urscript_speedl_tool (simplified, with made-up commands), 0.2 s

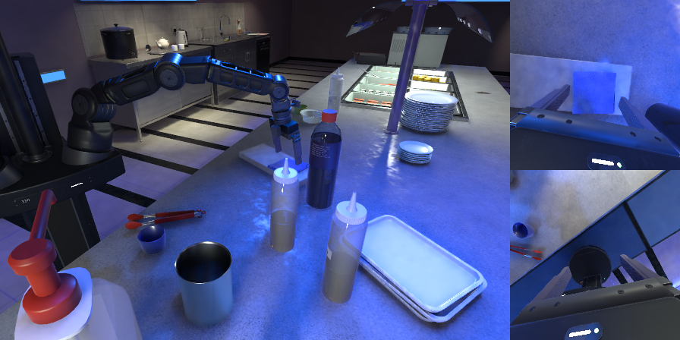R -603 300 522, 1 100 0, -75 0 -66, 110. L 121 495 1008, 18 98 12, 53 0 -84, 110. Camera 577, 0 49 87, 100 0 0

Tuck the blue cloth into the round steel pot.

right: speedl(in_tool([0.000, 0.000, 0.000, 0.00, 0.00, 0.00]), a=5)
right: rq_move(0)
left: speedl(in_tool([0.004, -0.002, 0.106, 0.00, 0.00, 0.00]), a=5)
left: rq_move(0)
